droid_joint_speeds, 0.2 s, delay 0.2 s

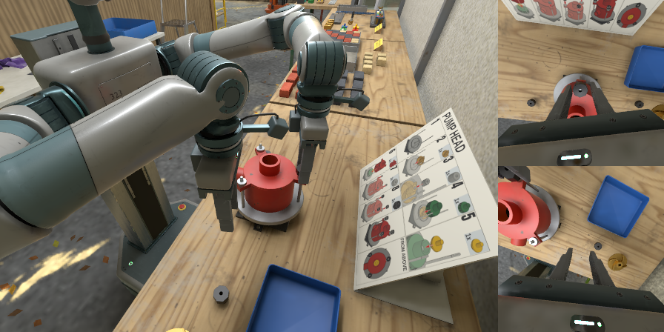R joints 106 40 -85 104 -75 102 -135, 572 -205 197, 0 0 -100, 36 -93 0, 42. L joints 107 12 -96 78 107 -92 -92, 653 7 169, 0 1 -100, 38 -92 -1, 45. Torso joints 631. Base. Camera 753 -444 586, -36 65 -67, 88 47 -2

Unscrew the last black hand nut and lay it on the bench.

[0.00, 0.00, 0.00, 0.00, 0.00, 0.00, 0.00, 0.67, 0.03, 0.01, -0.05, 0.02, 0.03, 0.05, -0.15, 0.96, -0.001, 0.000, 0.000, 0.00]
